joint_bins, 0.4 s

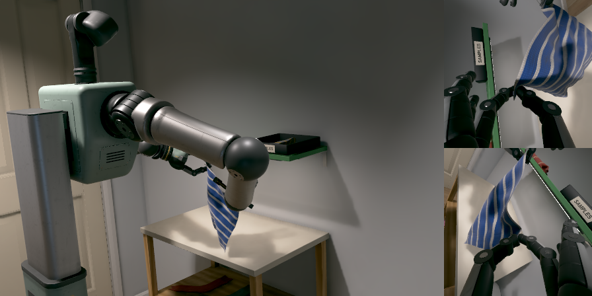R joints 33 77 -82 124 18 0 90, 485 -163 247, 66 70 -27, 59 -26 77, 0, tips 0 -7 145, 23 84 143, 0 5 148, -23 77 145. L joints 80 45 -116 137 20 -65 76, 508 22 327, 80 -41 -44, -39 19 -90, 0, tips 0 5 145, 23 -77 145, 0 -6 148, -23 -77 145. Torso joints 846. Base. Camera -576 -1282 701, 66 73 -18, 74 -67 -6

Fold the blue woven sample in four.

127 131 127 149 132 80 96 0 128 128 128 128 128 128 128 128 128 128 128 128 157 79 68 123 223 82 106 0 128 128 128 128 128 128 128 128 128 128 128 128 131 128 128 128
